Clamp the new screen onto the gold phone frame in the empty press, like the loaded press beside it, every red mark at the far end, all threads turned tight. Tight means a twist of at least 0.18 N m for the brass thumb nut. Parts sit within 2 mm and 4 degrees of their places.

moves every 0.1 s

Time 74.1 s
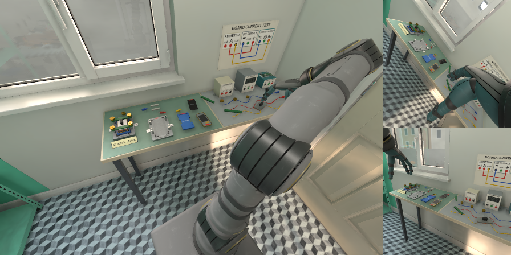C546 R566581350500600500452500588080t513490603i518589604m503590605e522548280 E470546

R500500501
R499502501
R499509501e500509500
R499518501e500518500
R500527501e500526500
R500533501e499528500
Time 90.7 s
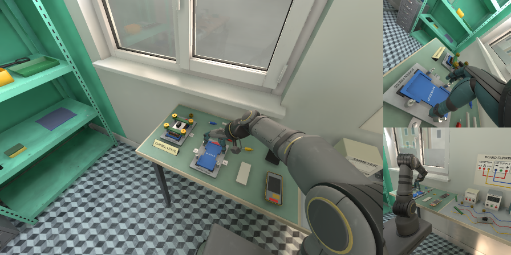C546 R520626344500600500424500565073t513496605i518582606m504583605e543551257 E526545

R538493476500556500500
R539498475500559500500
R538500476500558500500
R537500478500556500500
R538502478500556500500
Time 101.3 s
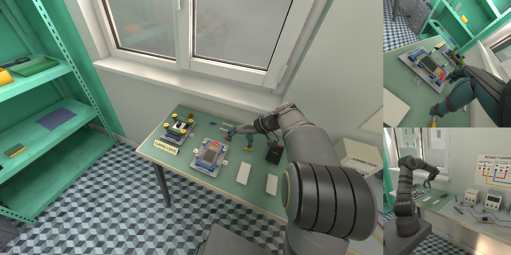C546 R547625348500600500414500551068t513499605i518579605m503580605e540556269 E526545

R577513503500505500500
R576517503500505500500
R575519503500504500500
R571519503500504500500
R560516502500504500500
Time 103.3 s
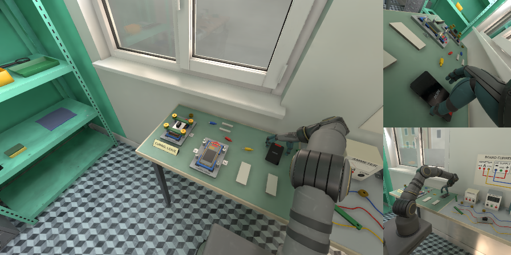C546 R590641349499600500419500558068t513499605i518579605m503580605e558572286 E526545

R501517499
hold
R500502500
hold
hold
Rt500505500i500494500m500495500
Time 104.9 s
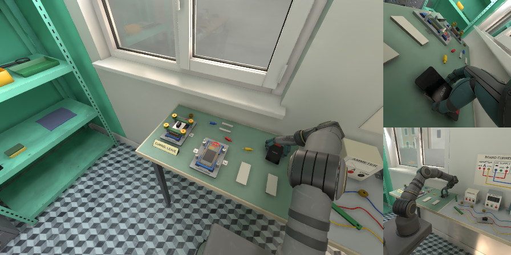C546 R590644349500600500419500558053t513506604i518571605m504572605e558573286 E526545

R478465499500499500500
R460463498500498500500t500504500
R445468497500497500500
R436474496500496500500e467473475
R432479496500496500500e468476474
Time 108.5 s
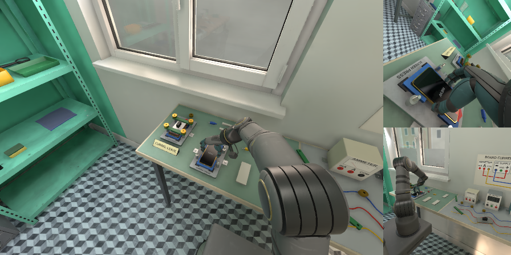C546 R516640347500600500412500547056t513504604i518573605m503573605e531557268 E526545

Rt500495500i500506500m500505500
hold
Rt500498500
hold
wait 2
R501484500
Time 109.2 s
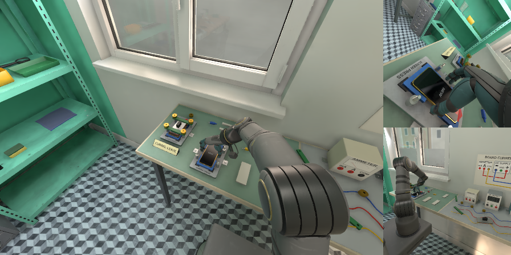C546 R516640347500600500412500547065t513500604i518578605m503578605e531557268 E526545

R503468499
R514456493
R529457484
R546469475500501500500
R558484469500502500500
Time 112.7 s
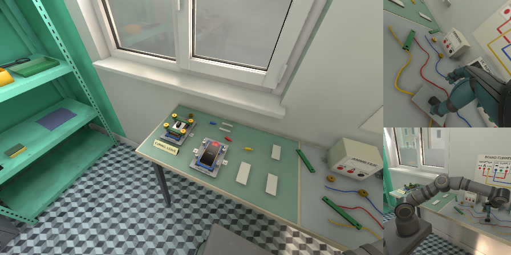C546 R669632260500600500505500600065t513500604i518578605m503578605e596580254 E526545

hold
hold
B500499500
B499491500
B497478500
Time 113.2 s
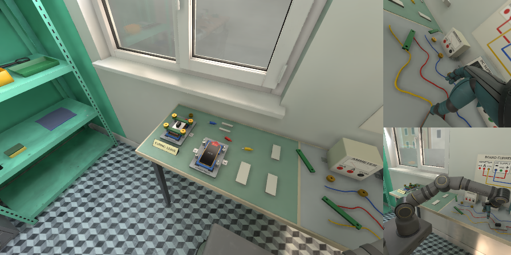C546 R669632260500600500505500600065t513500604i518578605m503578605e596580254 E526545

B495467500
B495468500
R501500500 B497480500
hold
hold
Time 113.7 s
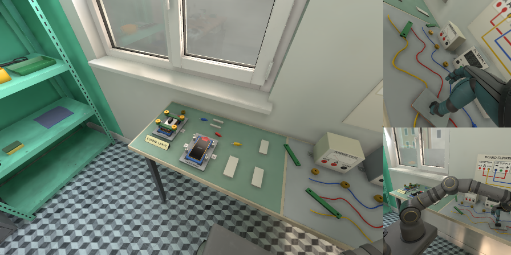C546 R669632261499600500505500600065t513500604i518578605m503578605e595580255 E526545

hold
hold
hold
hold
R500489500500504500500
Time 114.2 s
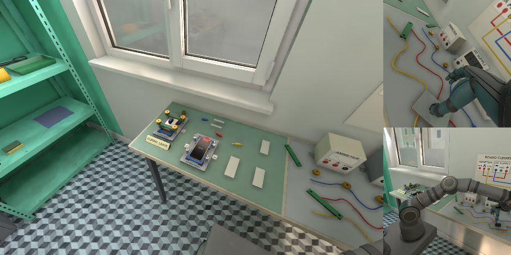C546 R669632260500600500505500600065t513500604i518578605m503578605e596580254 E526545

R500480500500511500500
R500478500500526500500
R500485501500541500500
R499492501500552500500e460470527
R499496500500557500500e457474530
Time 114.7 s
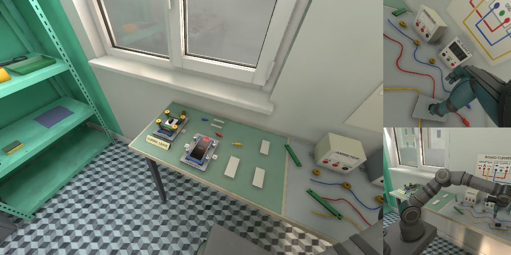C546 R669626261500600500550500587065t513500604i518578605m503578605e587571259 E526545

R499497500500558500500e457482532
R500498500500558500500
R500499500500557500500
R500500500499557500500e470514542
R500500500499558500500
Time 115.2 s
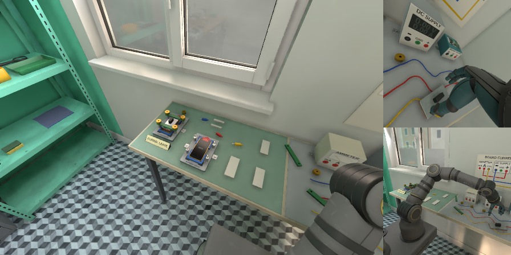C546 R669625260499600501598501522065t513500604i518578605m503578605e572567273 E526545

R500500501499558499500
R500501501499558499500e493552545
R501502501500558499500
R501504501500558500500
R501505501500558500500e522551512
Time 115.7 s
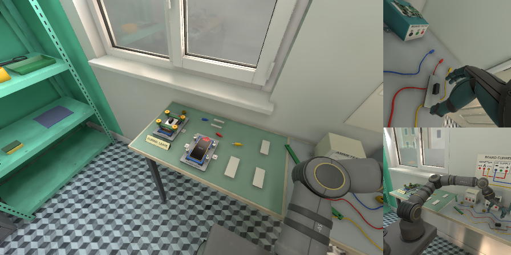C546 R669626260500600501582501443065t513500604i518578605m503578605e569586290 E526545

R500506500499559500500e530543500
R500507499499559500500e536535489
R500508499500558500500e543523477
R500508499500555500500
R499510499500544500500
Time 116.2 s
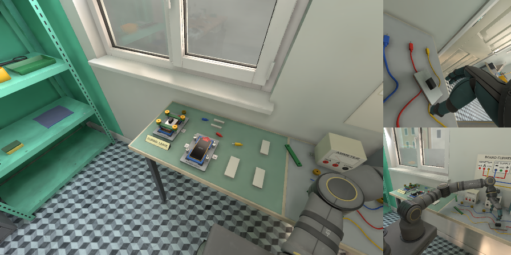C546 R669629260500600500515500401065t513500604i518578605m503578605e584600285 E526545

R499511499500531500500
R499509499500517500500
hold
R499501500
hold
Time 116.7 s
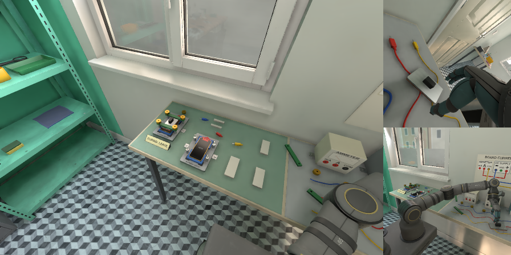C546 R668632260500600500494500400065t513500604i518578605m503578605e591601279 E526545

hold
hold
R501499500500489500500
R502500499500476500500
R503499498500462500500e467499530
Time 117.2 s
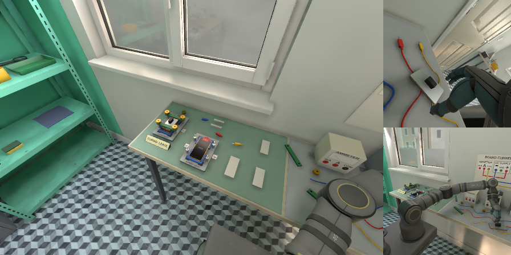C546 R669632260500600500509500400065t513500604i518578605m503578605e588601281 E526545

R503499497500453500500
R504499497500448499500
R504499497499446499500e465480518
R504500497499446499500e471472509
R503500496499446499500e479463498
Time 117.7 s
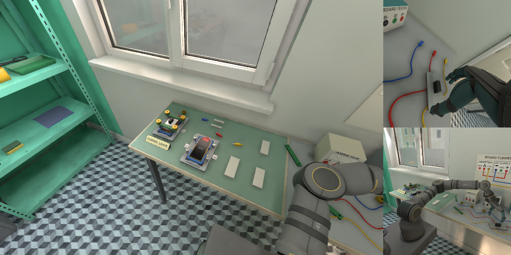C546 R671632259500600501574501433065t513500604i518578605m503578605e574595291 E526545

R504500496499445499500e486453487
R504499496499445499500e495448475
R504499496499445499500e504447464
R504499496499445499500e512453456
R504499497500445499500e519463453
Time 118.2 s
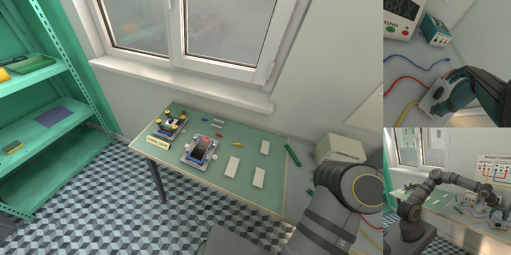C546 R672632257500600500600500504065t513500604i518578605m503578605e572575281 E526545

R504498497500445499500e526477454
R505498498500445499500
R505498498500444499500
R505498497500444499500
R504499496500445500500
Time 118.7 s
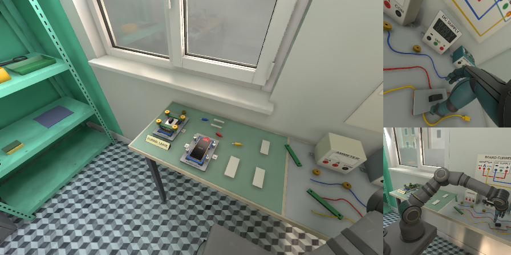C546 R674631257500600500567500574065t513500604i518578605m503578605e584571263 E526545

R504500496500446500500
R503500497500448500500e540536465
R503500497500457500500
R501501498500467500500
R500501499500481500500
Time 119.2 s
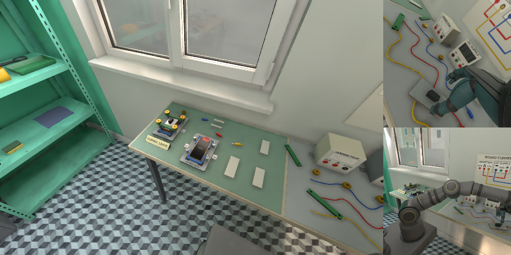C546 R675631255500600500510500599065t513500604i518578605m503578605e599583249 E526545

R500500500
hold
hold
hold
R501512500t500503500i500497500m500497500
R501523500t500509500i500491500m500492500
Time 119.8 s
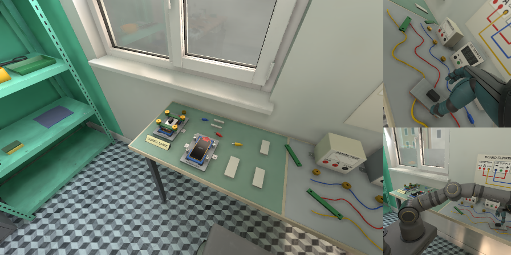C546 R675632255501600500506500600065t513501604i518578605m503578605e601586247 E526545

R501530500500500501500t500512500i500488500m500488500
R501527501t500512500i500488500m500488500
R500517500t500511500i500490500m500489500
R500509500500500500500t500506499i500495499m500498499
Rt500499500i500499500m500498500
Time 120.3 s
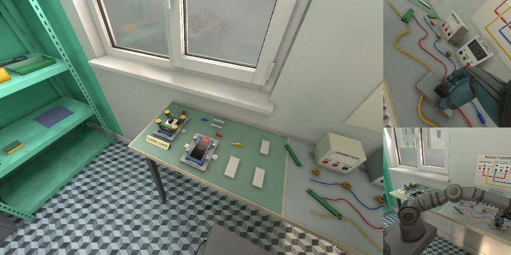C546 R675642255500600500506500600034t513516604i518562605m504563605e602589248 E526545

Rt500502500i500498500m500498500
Rt500508499i500494500m500496500
Rt500501500i500499500m500498500
Rt500504500i500496500m500495500
Rt499502500i500496500m500495500
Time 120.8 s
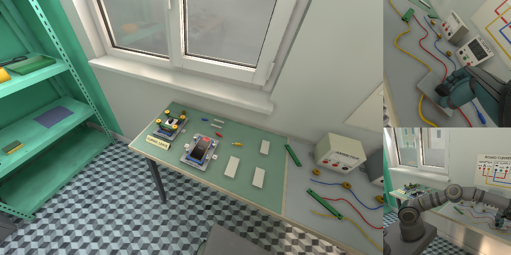C546 R676642255500600500506500600028t513519604i518559605m504560605e602589248 E526545

Rt500503500i500496500m500495500
Rt500504500i500496500m500495500
Ri500496500m500495500
Rt500503500i500496500m500495500
Rt500503500i500496500m500495500
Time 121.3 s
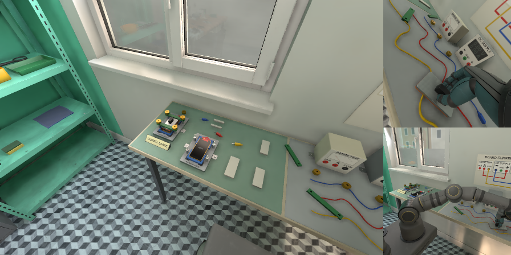C546 R676642255500600500506500600016t513524604i518553605m504552605e602589248 E526545

Rt500504500i500496500m500499500
Ri500496500
Rt500499500i500495500
Rt500504499i500497499m500497499
Rt500507498i500496498m500496499
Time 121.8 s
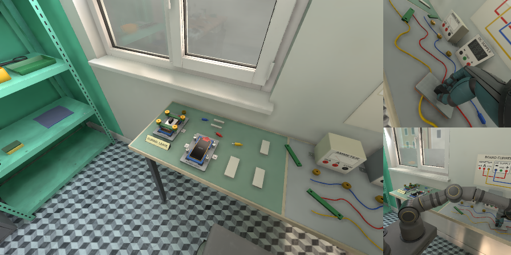C546 R676642255500600500506500600012t513525604i518549606m504551605e602589248 E526545

R500494501t500509498m500496499
R500484501
R500472501t501507498
R500464500
R499467500
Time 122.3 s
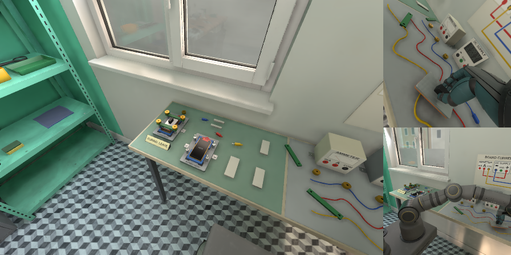C546 R676635255500600500506500600010t513526604i518549605m503549605e601587247 E526545

R499478500
hold
hold
hold
hold
B501504500
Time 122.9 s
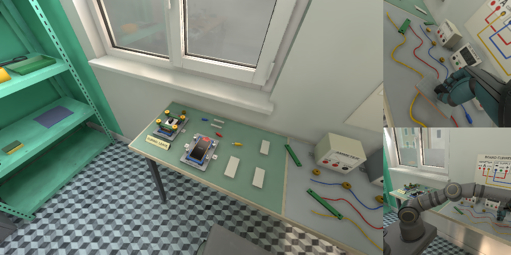C546 R675629255500600500506500600010t513526604i518549605m503549605e601586245 E526545

B504515500
B507528500
B508532500
B506524500
hold
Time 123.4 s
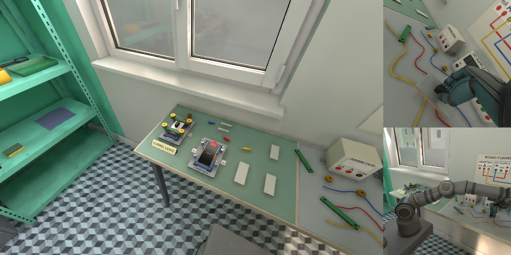C546 R676629255500600500506500600010t513526604i518549605m503549605e602585245 E526545

hold
hold
hold
hold
R500499501
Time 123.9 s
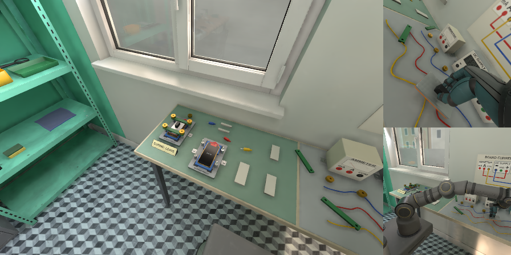C546 R675630255500600500506500600010t513526604i518549605m503549605e601586245 E526545

hold
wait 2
R491499505500498500500
R480498511500496500500
R464496521500493500500
R450495528500490500500
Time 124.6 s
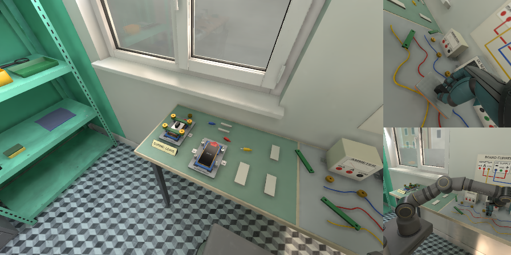C546 R669629259500600500501500600010t513526604i518549605m503549605e597581250 E526545

R440495533500488500500
R435496535500487500500e451460528
R434496536500486501500e449463521
R434495536499486501500e449466513
R434495536499486501500e448468504
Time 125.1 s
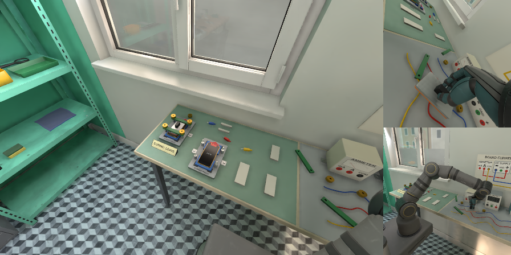C546 R643628274500600500482500598010t513526604i518549605m503549605e578564261 E526545

R434495536500487501500e449470495
R434495536500487501500e451473487
R434495536500487501500t500506499i499496499m500496498
R435495536500486500500
R435495536500486500500
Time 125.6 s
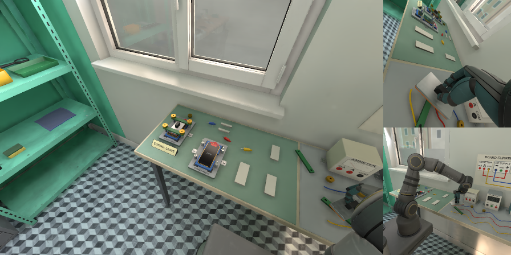C546 R616626289501600500464500593010t513526605i517549605m503549605e558552256 E526545

R435495535500486500500
R435495535500487501500
R435495536500487501500
R435496536500487501500
R435496536500486501500
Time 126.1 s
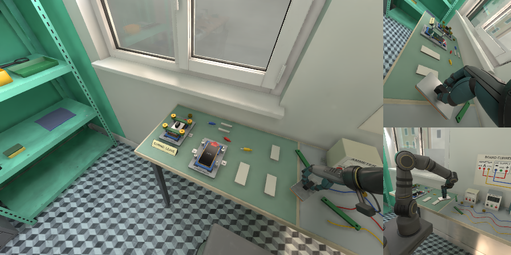C546 R589624304500600500447500585010t513526605i517549605m503549605e549548240 E526545

R435496535500487500500
R435495535500487500500
R435495535500487500500
R436495536501487501500
R436495536501487501500
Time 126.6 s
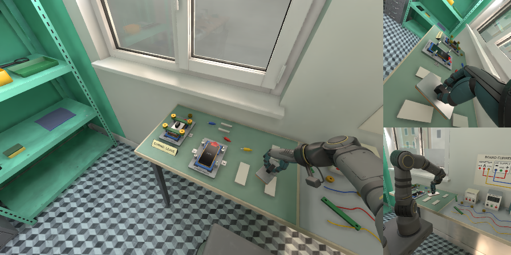C546 R562623319501600500432501573010t513526605i517549605m503549605e547548238 E526545

R436496536501487501500
R435496535500486501500
R435497535500486501500
R435498536500487501500
R436499536501487500500
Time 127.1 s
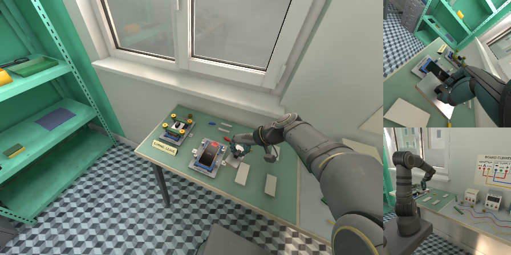C546 R536622335500600499419501559010t513526605i517549605m503549605e544549248 E526545

R437501535501487500500
R442511532501488500500e479512536
R451523527500490501500e479514536
R468531518e483513529
R484531509501497501500
